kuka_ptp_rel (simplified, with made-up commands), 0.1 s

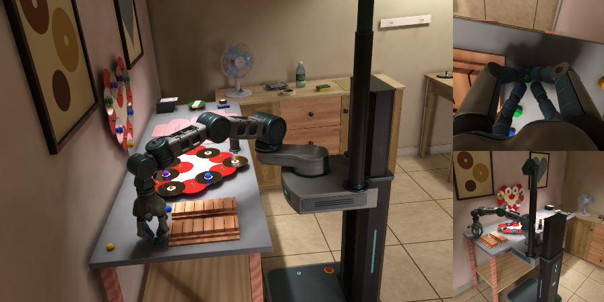R joints 21 -57 65 41 -1 74 73, 651 255 23, 0 1 -100, 81 -59 0, 18, tips 0 -18 158, 18 0 158, 0 18 158, -18 0 157. Torso joints 583. Base. Camera 390 1329 793, -1 -91 -41, -100 5 -9

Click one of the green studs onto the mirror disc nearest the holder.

PTP_REL {A1 -0.06, A2 0.07, A3 0.03, A4 -0.03, A5 0.01, A6 0.01, A7 -0.01}
GRIP(34.6)
